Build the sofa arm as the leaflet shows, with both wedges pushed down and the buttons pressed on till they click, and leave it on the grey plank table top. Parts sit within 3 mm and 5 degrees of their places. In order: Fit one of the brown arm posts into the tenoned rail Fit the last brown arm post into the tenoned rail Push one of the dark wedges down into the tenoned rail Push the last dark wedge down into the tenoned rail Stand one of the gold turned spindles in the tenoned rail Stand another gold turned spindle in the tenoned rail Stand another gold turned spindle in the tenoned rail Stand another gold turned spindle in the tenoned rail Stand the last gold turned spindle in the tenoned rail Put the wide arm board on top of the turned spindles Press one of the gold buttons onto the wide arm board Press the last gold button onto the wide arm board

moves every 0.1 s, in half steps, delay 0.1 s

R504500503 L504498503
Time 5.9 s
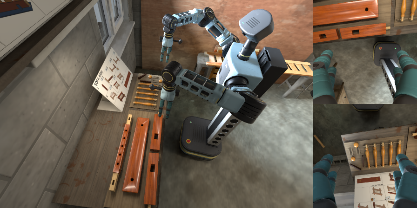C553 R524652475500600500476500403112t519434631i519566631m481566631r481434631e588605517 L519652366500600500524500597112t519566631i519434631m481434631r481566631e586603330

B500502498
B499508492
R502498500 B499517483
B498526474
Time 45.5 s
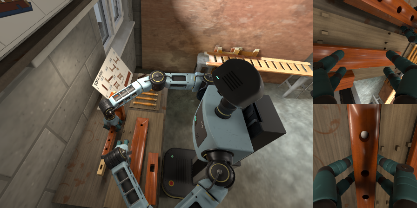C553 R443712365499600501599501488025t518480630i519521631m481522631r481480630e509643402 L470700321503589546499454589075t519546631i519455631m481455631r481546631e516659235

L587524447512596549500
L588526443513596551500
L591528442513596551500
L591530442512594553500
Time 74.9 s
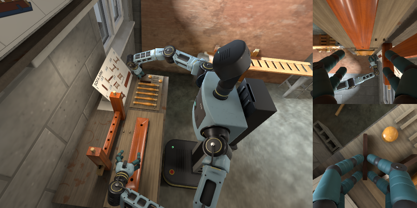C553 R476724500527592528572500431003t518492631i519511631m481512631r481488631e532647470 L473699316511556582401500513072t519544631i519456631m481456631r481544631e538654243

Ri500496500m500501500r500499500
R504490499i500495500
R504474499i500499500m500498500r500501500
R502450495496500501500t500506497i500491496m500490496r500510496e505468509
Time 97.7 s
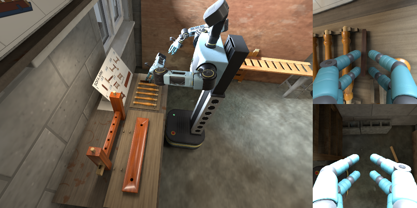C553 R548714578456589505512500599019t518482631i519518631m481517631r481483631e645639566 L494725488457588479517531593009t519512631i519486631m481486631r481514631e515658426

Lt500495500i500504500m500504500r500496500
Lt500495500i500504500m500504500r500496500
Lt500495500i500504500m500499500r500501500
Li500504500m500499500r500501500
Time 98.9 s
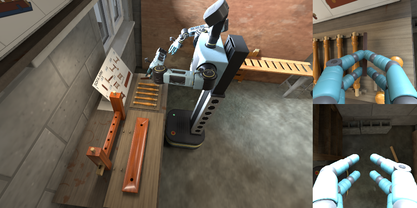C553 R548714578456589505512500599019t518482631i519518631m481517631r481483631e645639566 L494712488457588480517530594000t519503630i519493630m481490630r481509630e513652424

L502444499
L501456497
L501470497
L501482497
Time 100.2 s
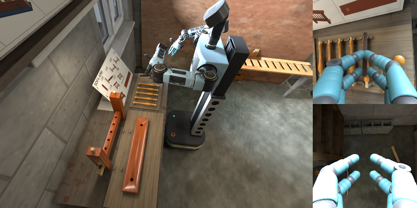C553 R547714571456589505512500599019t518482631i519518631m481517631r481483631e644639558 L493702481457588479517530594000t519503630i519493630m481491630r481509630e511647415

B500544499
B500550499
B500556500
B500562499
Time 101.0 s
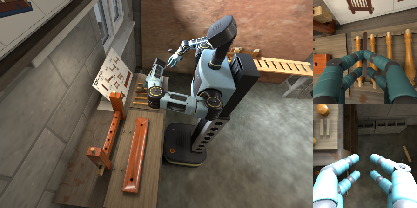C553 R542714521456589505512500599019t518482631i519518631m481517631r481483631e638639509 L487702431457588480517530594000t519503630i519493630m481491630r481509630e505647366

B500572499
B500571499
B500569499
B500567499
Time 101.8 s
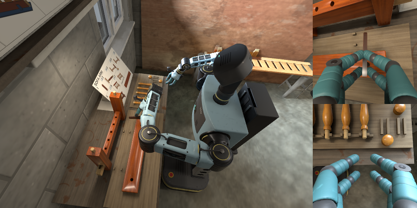C553 R536713467456590506513500599019t518482631i519518631m481517631r481483631e632639454 L481702377457588480518530594000t519503630i519493630m481491630r481509630e498647313

B499538500
B499530500
B500522500
B501514500
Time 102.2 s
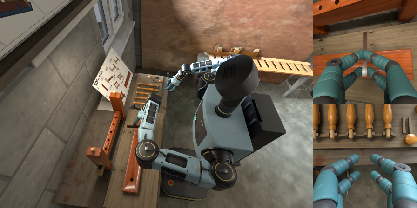C553 R534713453456589506513500599019t518482631i519518631m481517631r481483631e630639440 L479702364456588480518530594000t519503630i519493630m481491630r481509630e497647299

hold
hold
hold
hold
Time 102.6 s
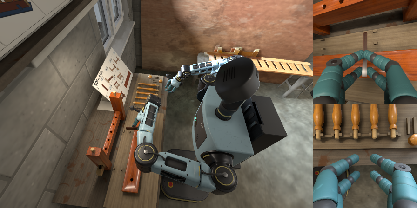C553 R534714452456590506513500599019t518482631i519518631m481517631r481483631e630639439 L479702363457588480518530594000t519503630i519493630m481491630r481509630e496647298

hold
hold
hold
hold
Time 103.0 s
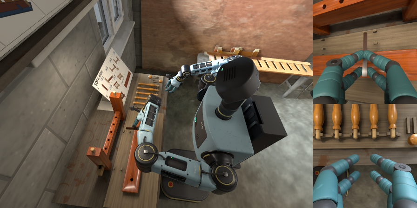C553 R534714452456590506513500599019t518482631i519518631m481517631r481483631e630639439 L479702363456588480518530594000t519503630i519493630m481491630r481509630e496647298

hold
hold
hold
L501480497e499478504
L501460497e499458503
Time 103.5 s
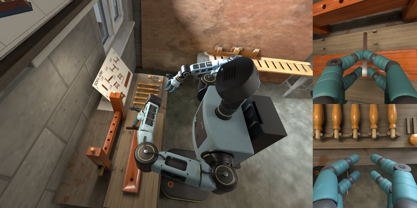C553 R534714452456589506513500599019t518482631i519518631m481517631r481483631e630639439 L479702363457588480518530594000t519503630i519493630m481491630r481509630e496647298

L501430497e501426504
L501408497502500499500e503416497
L497384492508494499500e506404487
L491372488519488499500e504414464
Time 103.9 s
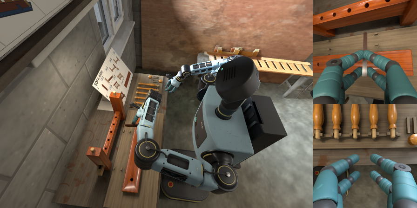C553 R534714452456589506513500599019t518482631i519518631m481517631r481483631e630639439 L479689363457588481518529594000t519503630i519493630m481491630r481509630e496634297

L475378473537478497500
L461394459553468493500
L448416438564460489500
L439432422567456486500
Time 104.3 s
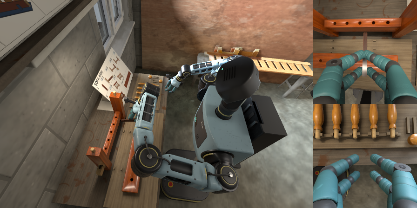C553 R534714452456589505513500599019t518482631i519518631m481517631r481483631e630639439 L475673359460591494506509599000t519503630i519493630m481491630r481509630e496626288

L435442411566456482500
L435446404566454478500
L435448398564456472500
L434446394563456468500
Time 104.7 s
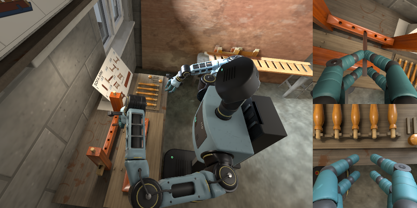C553 R534714452456589506513500599019t518482631i519518631m481517631r481483631e630639439 L464663346468592520481473594000t519503630i519493630m481491630r481509630e496630265

L435442392560456465500
L436438389558458462500
L438432389557460458500
L440428388556462454500
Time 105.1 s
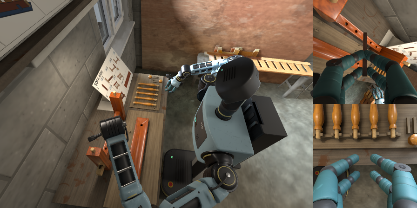C553 R534714452456589506513500599019t518482631i519518631m481517631r481483631e630639439 L453652328479586547449449569000t519503630i519493630m481491630r481509630e503636243

L443424385554464450500
L445424386551466447500
L445422384548468446500
L447424385547472442500
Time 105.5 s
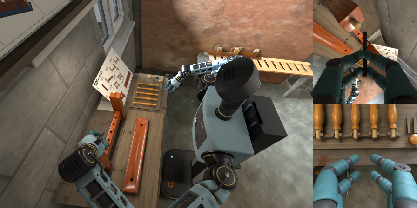C553 R534714452456589506513500599019t518482631i519518631m481517631r481483631e630639439 L444640310491573568423452542000t519503630i519493630m481491630r481509630e506637238

L449430384544474439500
L453446389542476435500
L460480404542480434500
L467520423538482435500
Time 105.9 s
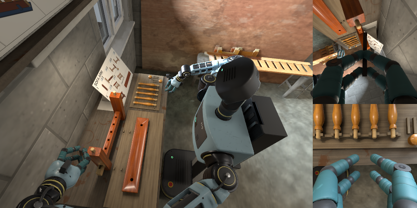C553 R534714452456589506513500599019t518482631i519518631m481517631r481483631e630639439 L436630292503555584405474520000t519503630i519493630m481491630r481509630e503633244

L480570452531488444500
L491608480521492458500
L499634503510496475500
L504642516504498488500
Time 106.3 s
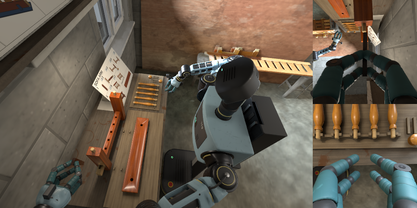C553 R534714452456589506513500599019t518482631i519518631m481517631r481483631e630639439 L433644287511540591401498512000t519503630i519493630m481491630r481509630e501640247

L506644521
L507640525
L507630525
L506618523
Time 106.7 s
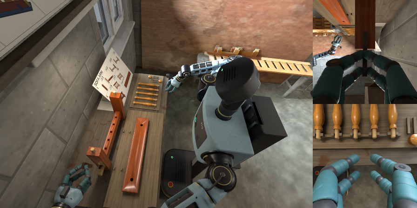C553 R534713452456589506513500599019t518482631i519518631m481517631r481483631e630639439 L433664290511539591401500512000t519503630i519493630m481491630r481509630e503649244

L505600519
L504584516
L504564511
L503548509
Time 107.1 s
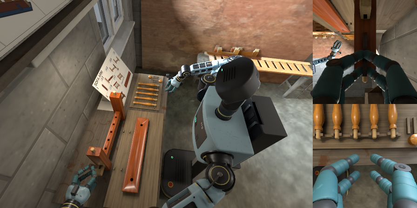C553 R534714452456589506513500599019t518482631i519518631m481517631r481483631e630639439 L434680293511539591401500512000t519503630i519493630m481491630r481509630e504657245

L504530505
hold
hold
hold
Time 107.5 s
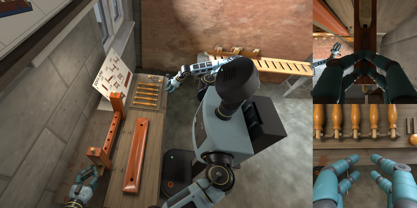C553 R534714452456589506513500599019t518482631i519518631m481517631r481483631e630639439 L434685294511539591401500512000t519503630i519493630m481491630r481509630e504660246

hold
hold
hold
hold
L503498501
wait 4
L501500504496500499500
L503502508492500501500
L502502512489502500500
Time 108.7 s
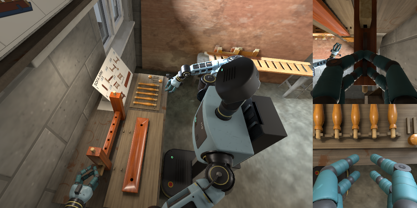C553 R534714452456589506513500599019t518482631i519518631m481517631r481483631e630639439 L434685295511541591401500512000t519503630i519493630m481491630r481509630e504659245

L503502514487502500500
L503502514487502500500
L503504514486502503500
L503506514486502503500
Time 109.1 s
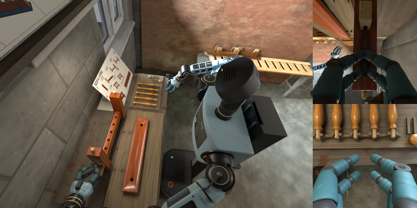C553 R534714452456589506513500599019t518482631i519518631m481517631r481483631e630639439 L434686297512546588401501513000t519503630i519493630m481491630r481509630e504659246

L502508512488502502500
L503508509492502501500
L502510506494500500500
L503512503
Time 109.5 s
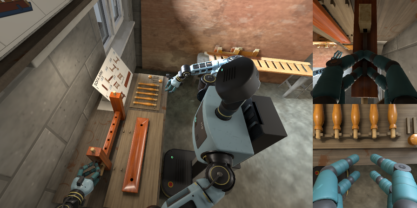C553 R534714452456590506513500599019t518482631i519518631m481517631r481483631e630639439 L434688298513552585401501514000t519503630i519493630m481491630r481509630e504658246

L503514501
L503514501
L502514499
L502514499
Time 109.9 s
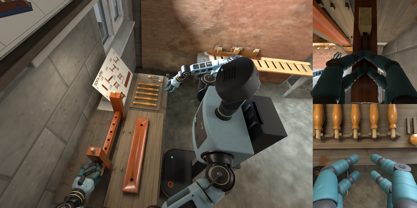C553 R534714452456589506513500599019t518482631i519518631m481517631r481483631e630639439 L434690299512553584401501514000t519503630i519493630m481491630r481509630e504659246

L502516499
L502516499
L502514499
L502514499496500501500
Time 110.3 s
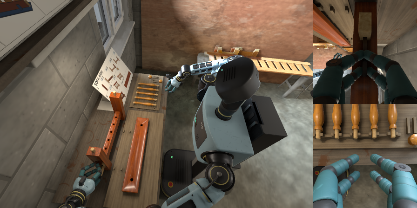C553 R534714452456589506513500599019t518482631i519518631m481517631r481483631e630639439 L434693299512553584401501514000t519503630i519493630m481491630r481509630e504660247

L502512499494500500500
L502512499490500502500
L502508499488500502500
L502506499486500503500
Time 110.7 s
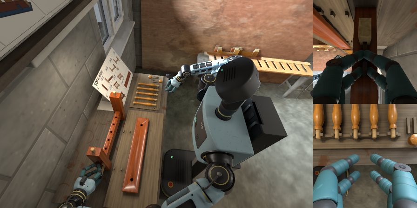C553 R534714452456589506513500599019t518482631i519518631m481517631r481483631e630639439 L434695299512556582401501514000t519503630i519493630m481491630r481509630e504660247

L504502499485500501500
L504502501485500501500
L502502499484500502500
L502500499484500502500
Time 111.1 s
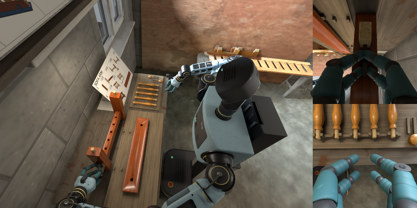C553 R534714452456589506513500599019t518482631i519518631m481517631r481483631e630639439 L434696299512563577401501514000t519503630i519493630m481491630r481509630e504659246

L502500499484500502500
L502500499484500504500
L502500499484500504500
L502500499484500504500
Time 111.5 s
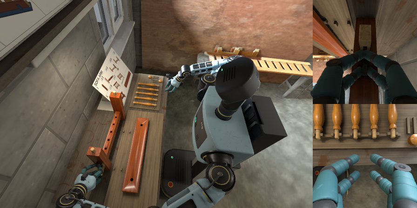C553 R534714452456589506513500599019t518482631i519518631m481517631r481483631e630639439 L434696299511570571401501514000t519503630i519493630m481491630r481509630e504657245

L502500499485500501500
L502500499485500501500
L502500499484500502500
L502502499484500502500
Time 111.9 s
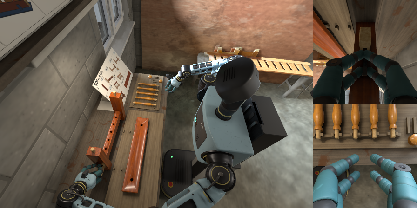C553 R534714452456589506513500599019t518482631i519518631m481517631r481483631e630639439 L434697298510575565401502514000t519503630i519493630m481491630r481509630e503656246

L502502499484500502500
L502502499484500502500
L502500499484500504500e496482499
L502500499484500504500
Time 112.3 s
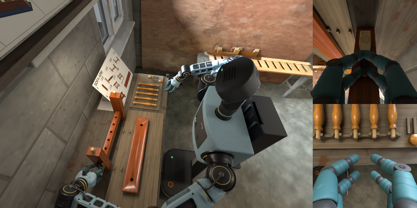C553 R534714452456589506513500599019t518482631i519518631m481517631r481483631e630639439 L434697298510580559401502514000t519503630i519493630m481491630r481509630e503655246

L502500499484500504500
L503500501484500502500
L503500501484500502500
L503502501485500501500
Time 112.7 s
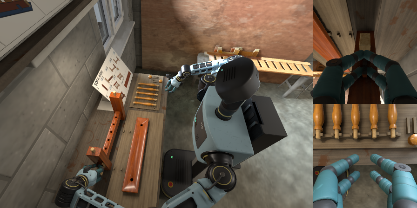C553 R534714452456589506513500599019t518482631i519518631m481517631r481483631e630639439 L434698298508585552401501513000t519503630i519493630m481491630r481509630e502652246

L502502499485500501500
L502502499484500502500
L502500499484500502500
L502502499484500502500
